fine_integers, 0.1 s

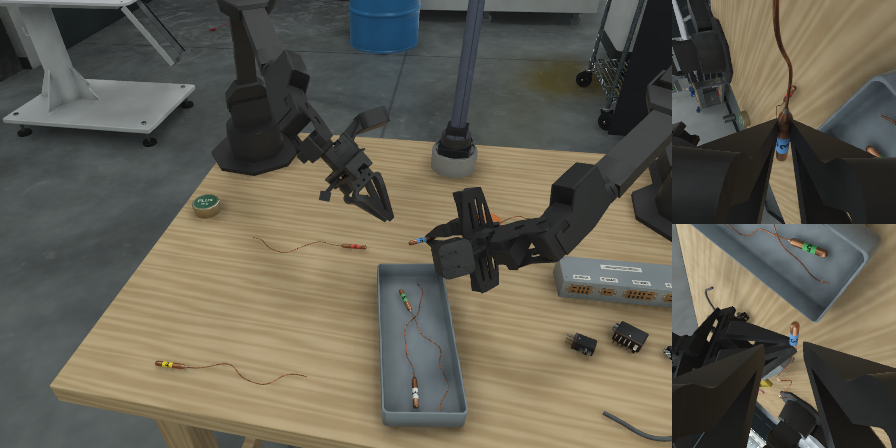R 394 -60 143, 11 74 -66, -62 -47 -63, 23. L 386 14 99, -39 -77 -50, 41 34 -85, 7. Camera 1011 88 629, -73 -28 -62, -32 95 -4
39430,-5996,14285,-21555,8174,2268,2285,38602,1383,9908,-8797,-24613,14965,693

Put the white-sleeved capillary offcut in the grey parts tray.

39233,-5763,14254,-21555,8174,2268,2285,38570,1382,9937,-8734,-24595,15020,412
